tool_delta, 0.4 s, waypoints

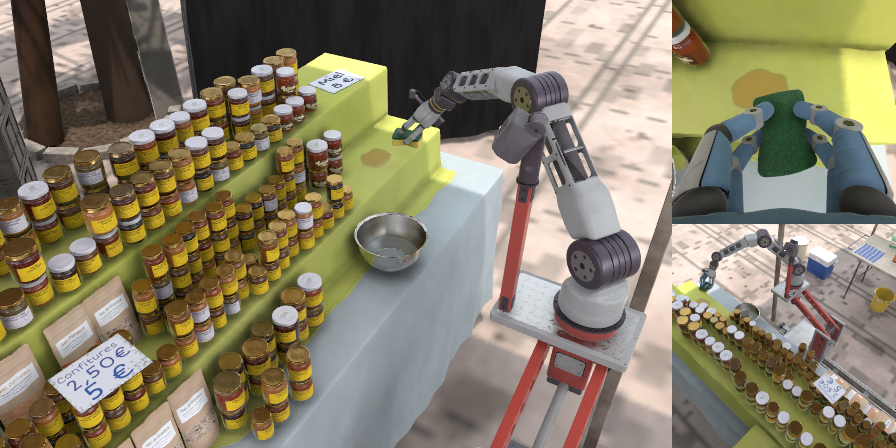R 200 1058 1889, -53 78 33, 49 -4 87, 21, tips 18 -18 147, 18 18 147, -18 25 149, -18 -26 149. Base. Camera 1313, -2 60 80, 100 3 0

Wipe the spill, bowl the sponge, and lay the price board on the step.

R556514571491509513499t500500500i500500500m500489498r500512497
